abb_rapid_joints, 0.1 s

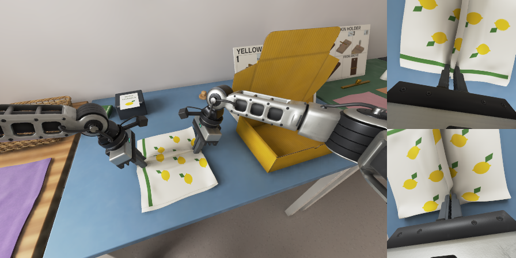R joints 76 17 -87 76 -88 74 -54, 471 12 17, -11 30 -95, 94 35 0, 3. L joints 92 59 -113 115 -93 52 -15, 408 186 17, 12 -30 -94, -94 -34 -1, 11. Torso joints 359. Base. Head 3 43. Camera 121 4 438, 73 4 -68, 5 -100 0
T_ROB_R: MoveAbsJ [75.6,16.5,-87.1,75.7,-88.0,73.9,-53.6], vmax, fine, tool0;
T_ROB_R: g_MoveTo 3.1;
T_ROB_L: MoveAbsJ [92.1,58.6,-112.6,114.8,-93.4,52.0,-15.0], vmax, fine, tool0;
T_ROB_L: g_MoveTo 10.7;
Set_torso [358.9];
Set_base [0.0,0.0,0.0];
Set_head [2.9,43.0];

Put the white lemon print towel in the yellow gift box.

T_ROB_R: MoveAbsJ [75.7,16.6,-87.2,75.9,-87.9,74.3,-53.3], vmax, fine, tool0;
T_ROB_R: g_MoveTo 1.3;
T_ROB_L: MoveAbsJ [92.1,58.8,-112.5,114.8,-92.7,52.5,-15.2], vmax, fine, tool0;
T_ROB_L: g_MoveTo 1.9;
Set_base [-0.1,0.0,0.0];
Set_head [2.8,43.0];
